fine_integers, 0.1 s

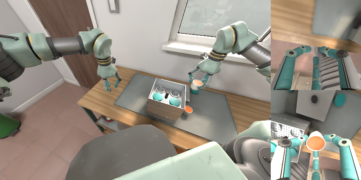R 368 -474 951, 1 1 -100, -78 -62 -1, 48, tips 0 -32 146, 28 16 146, -27 15 146. L 497 3 933, 0 1 -100, 2 -100 -1, 31, tips 0 23 146, 21 -12 147, -20 -12 146. Base. Camera 102 -25 1298, 66 -19 -73, -28 -96 0
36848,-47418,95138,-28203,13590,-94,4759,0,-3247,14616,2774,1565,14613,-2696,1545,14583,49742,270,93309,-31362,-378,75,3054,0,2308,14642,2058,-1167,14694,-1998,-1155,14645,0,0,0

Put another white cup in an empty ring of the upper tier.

39631,-42193,95857,-26933,16088,48,3304,0,-2015,14236,1213,682,14046,-1149,640,14010,49737,274,93309,-31367,-378,79,3075,0,2265,14598,2052,-1231,14617,-2028,-1147,14611,1,3,3
